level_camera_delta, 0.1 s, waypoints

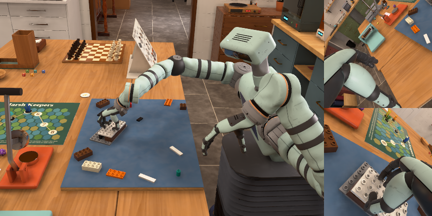R -197 712 1055, -2 100 -9, -94 1 34, 17, tips 14 18 90, 14 59 91, 5 37 62. L 173 472 621, 0 100 0, 100 0 4, 81, tips 13 10 103, 18 -89 104, 3 -90 105. Base. Camera 775, 2 50 87, 100 -3 0

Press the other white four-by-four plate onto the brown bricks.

R501502497510499498497t501502500i501497500m500500501 L500500500 B500500500
